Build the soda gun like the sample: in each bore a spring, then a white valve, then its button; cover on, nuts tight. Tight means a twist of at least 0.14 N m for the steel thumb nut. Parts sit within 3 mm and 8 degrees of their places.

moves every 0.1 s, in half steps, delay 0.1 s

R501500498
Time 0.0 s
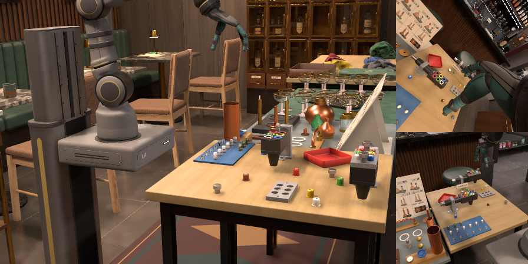C515 R523530618500600500592500462081t513490603i520589604m505590605e421497637

hold
Ri501500500
Rm501500500
Ri502500500m502500500
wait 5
B505502500
B515507501
B526513501
B529514501
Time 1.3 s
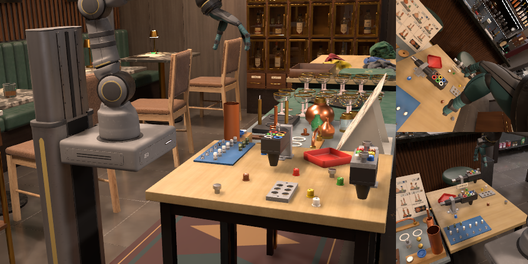C515 R528530618501600500592499462081t513490603i520589604m505590605e427497637

B521510501
hold
hold
hold
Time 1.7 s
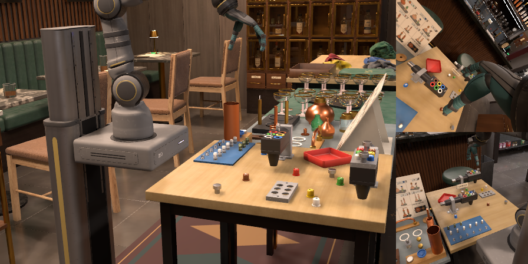C515 R535530619500600500592500462081t513490603i520589604m505590605e433497638

hold
hold
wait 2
R496498500500506500500t500503501i500494501m500497500
R489502503500514500500t500508501i500489501m500491500
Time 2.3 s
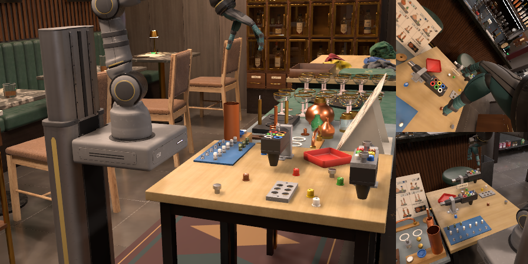C515 R534530619500600500592500462081t513490603i520589604m505590605e433497638

R477518507500530500500t500511501i500486501m500488500
R465538512500544500500t500512500i500488500m500488500
R453560517500558500500t500511500i500489500m500488500
R445574519500566500500t500511500i500489500m500488500
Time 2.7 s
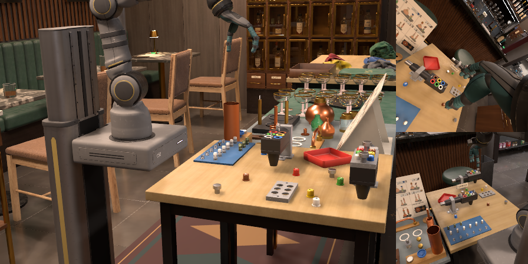C515 R530534620500600500584500446060t513502605i520573606m505577605e428498640

R442586519500570500500t500513500i500489500m500488500
R441594521502572501500t500512500i500488500m500488500
R442602519502572501500t500511500i500494500m500489500
R442608519500572500500t500508500i500495500m500495500
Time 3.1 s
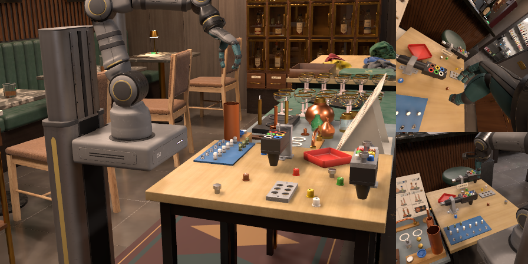C515 R521548624500600500557500418032t513516605i520559606m505562605e425499646

R442618519499572502500t500503500m500496500
R442624519499570502500m500499500
R445634519502568501500t500506499i500496499m500495499
R448638518500564500500t500502500i500500499m500499500
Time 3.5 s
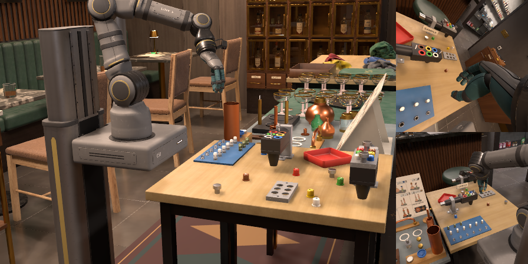C515 R511568628500600499520499402024t513521605i520556606m505557605e429499648

R454644515501556498500i500501500
R460644513500548500500
R469642510503538499500
R479632508503528499500
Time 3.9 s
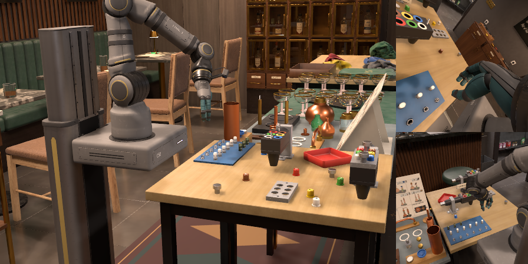C515 R503591630500600499489499401021t513523605i520557605m505556605e446496642

R488610505501518498500
R494586503
R496552500
R498526499
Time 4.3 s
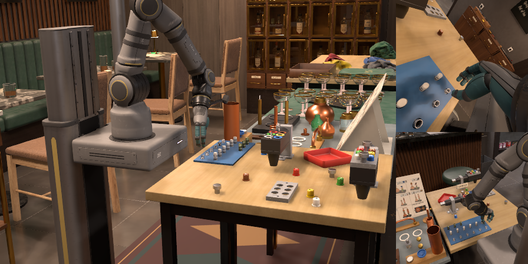C515 R501609631500600500479500402021t513523605i520557605m505556605e466500632

hold
hold
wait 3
R502498497
hold
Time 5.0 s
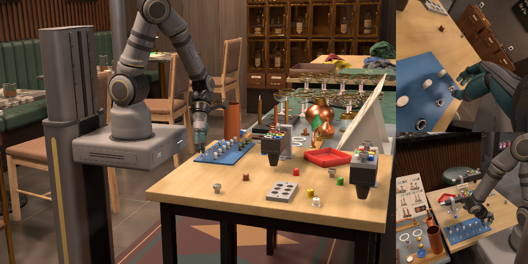C515 R501611631500600500479500402021t513523605i520557605m505556605e467500632

hold
hold
R501508498
R503518499502500501500
R502526501
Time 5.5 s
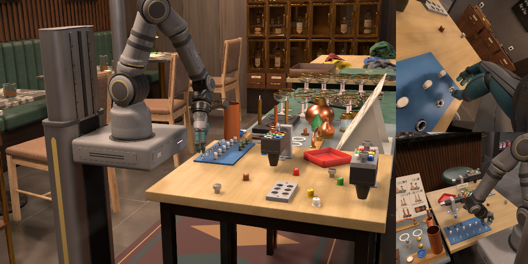C515 R501612631500600500479500402021t513523605i520557605m505556605e468501631

R502526501
R500522500
R501516498
hold
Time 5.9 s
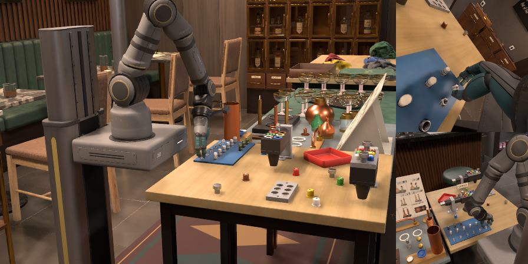C515 R501616631500600500479500402021t513523605i520557605m505556605e473503630

hold
hold
Rt500503500i500497500m500497500
Rt500505500i500495500m500495500
Rt500505500i500494500m500495500
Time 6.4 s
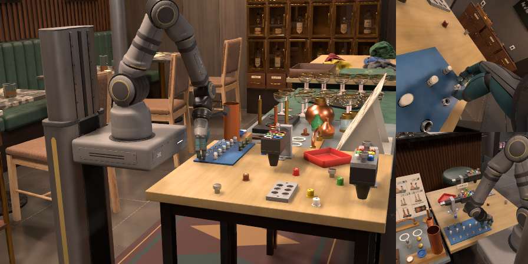C515 R501617631500600500479500402019t513524605i520555606m505555605e474503630

Rt500505500i500494500m500495500
Rt500505500i500494500m500495500
Rt500505500i500494500m500495500
Rt500502500i500494500m500499500
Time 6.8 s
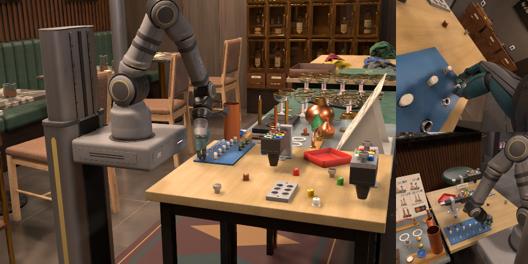C515 R501617631500600500479500402007t513529605i520548606m505549606e474503630

Rt500502499m500498499
Rt500506498i499498499m500497498
hold
hold
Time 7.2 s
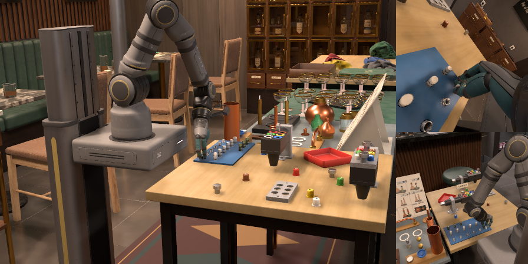C515 R501617631500600500479500402005t513529605i520546606m505548605e474503630

hold
R501482498
R502460497
R512430491500496500500
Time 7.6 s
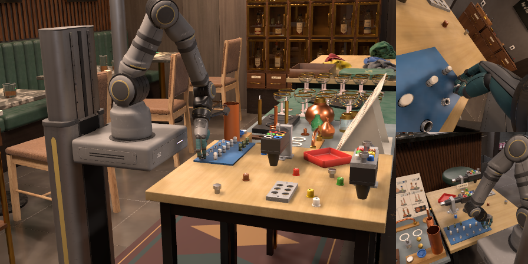C515 R501616631500600500479500402005t513530605i520547606m505548605e471502631

R529410482500488500500
R559402467500474500500
R584406452500462500500
R605420439500452500500
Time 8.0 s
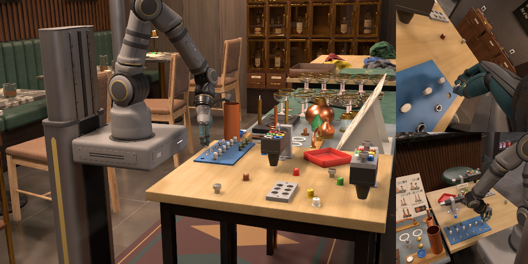C515 R507601628500600500487500401005t513530605i520547606m505548605e457497636

R619434431500446500500
R627446426500442500500
R631456424500440500500
R632466422498440499500
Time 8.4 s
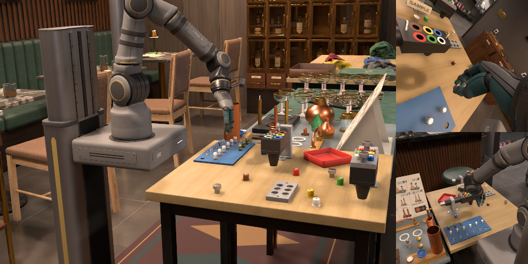C515 R526590618499600501517501401005t513530605i520547606m505548605e457497633

R631474424498440499500
R624486427499444497500
R613498434499448497500
R585514450499462497500
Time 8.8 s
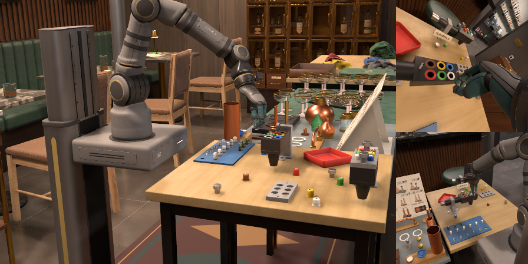C515 R548586606499600500548501412005t513530605i520547606m505548605e466501625

R556526468501474498500
R528524484501486498500
hold
hold
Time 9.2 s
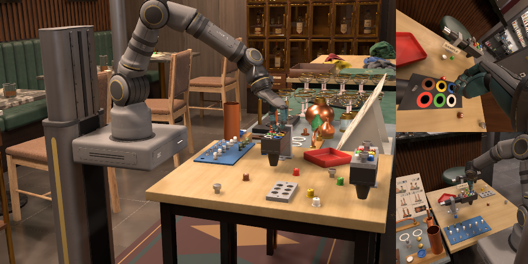C515 R557589600500600500561501420005t513530605i520547606m505548605e471504620

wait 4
R500500500
hold
hold
R499502502
